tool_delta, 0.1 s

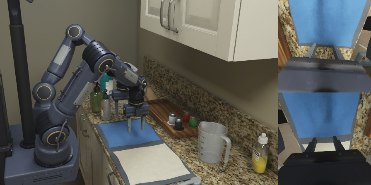R -2 640 1248, 0 100 -1, 95 0 32, 56. L -71 642 1447, 0 100 0, -94 0 -33, 56. Base. Camera 717, 1 35 94, 100 -2 0

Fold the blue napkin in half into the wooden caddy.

R499500505500501500500 L499500504500500500500 B500500500
